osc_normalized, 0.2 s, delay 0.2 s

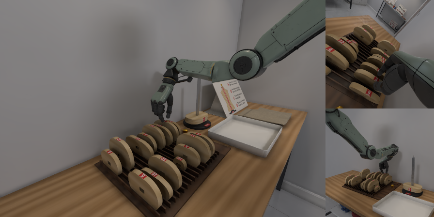R 695 -17 138, -1 -11 -99, 11 99 -11, 11, tips 19 35 148, 21 78 151, 8 52 90, -13 48 80. Camera 285 552 416, 57 -76 -31, -81 -59 -2

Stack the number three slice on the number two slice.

[-0.001, 0.000, -0.062, 0.000, 0.000, 0.000, 0.82, 0.000, 0.000, 0.000, 0.000, 0.000, 0.000, 0.000, 0.000, 0.000, 0.000, 0.000, 0.000]
